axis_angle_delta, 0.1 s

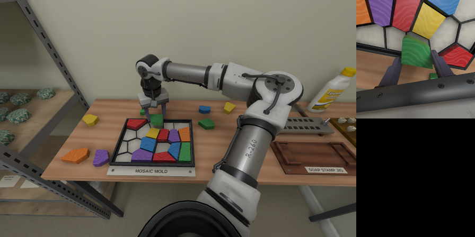R 669 195 71, 0 0 -100, -58 82 0, 60. Base. Camera 250 16 502, 69 13 -71, 19 -98 0

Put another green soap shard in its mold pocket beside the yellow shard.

position: 0.1 0.1 -0.4; rotation: 0.78 -0.63 0.00 0.2; gripper: 5.6
base: 0.0 0.0 0.0
